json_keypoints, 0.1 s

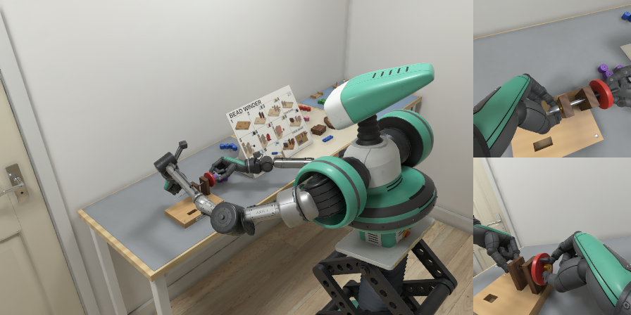R 656 128 880, 20 89 -41, 91 -1 42, 5, tips 15 32 124, 16 60 124, 6 44 73, -10 40 65, -21 39 58. L 657 248 878, -30 -50 -81, -94 0 34, 3, tips 15 -34 124, 16 -58 126, 7 -45 63, -10 -43 55, -22 -42 51. Base. Camera -470 1009 1773, 65 -58 -50, -69 -72 -6
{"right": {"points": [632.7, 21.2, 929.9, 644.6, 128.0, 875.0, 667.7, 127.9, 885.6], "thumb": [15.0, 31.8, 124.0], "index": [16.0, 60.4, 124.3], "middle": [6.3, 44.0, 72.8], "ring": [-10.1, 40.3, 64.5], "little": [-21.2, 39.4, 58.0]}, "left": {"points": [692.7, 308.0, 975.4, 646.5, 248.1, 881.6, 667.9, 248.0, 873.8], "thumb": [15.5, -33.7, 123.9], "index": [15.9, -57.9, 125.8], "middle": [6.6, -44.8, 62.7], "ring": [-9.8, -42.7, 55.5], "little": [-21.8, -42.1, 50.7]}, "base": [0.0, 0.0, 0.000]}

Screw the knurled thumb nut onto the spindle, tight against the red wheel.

{"right": {"points": [659.1, 21.7, 934.5, 647.0, 128.6, 880.6, 667.0, 128.7, 879.8], "thumb": [15.9, 43.2, 121.2], "index": [17.2, 52.6, 122.5], "middle": [6.3, 44.0, 69.8], "ring": [-10.1, 40.3, 61.5], "little": [-20.7, 39.4, 56.1]}, "left": {"points": [692.8, 308.2, 975.3, 647.8, 248.2, 881.1, 666.6, 248.1, 874.3], "thumb": [17.2, -54.4, 116.1], "index": [20.0, -36.1, 116.7], "middle": [6.6, -44.9, 62.8], "ring": [-9.9, -42.9, 55.2], "little": [-21.5, -42.1, 50.7]}}
